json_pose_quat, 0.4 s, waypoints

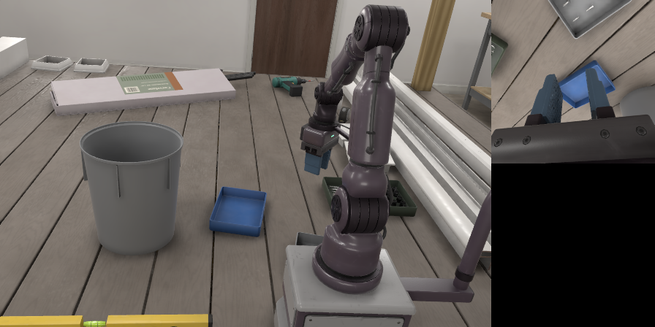R 308 11 240, 0 0 -100, -79 61 0, 32. Camera -650 254 723, 89 -7 -45, -4 -100 8
{"arm": {"position": [0.308, 0.011, 0.240], "rotation": [0.001, 0.442, -0.897, -0.002], "gripper": 0.032}}

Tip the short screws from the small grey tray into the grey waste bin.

{"arm": {"position": [0.300, -0.021, 0.100], "rotation": [-0.002, 0.618, -0.786, 0.002]}}
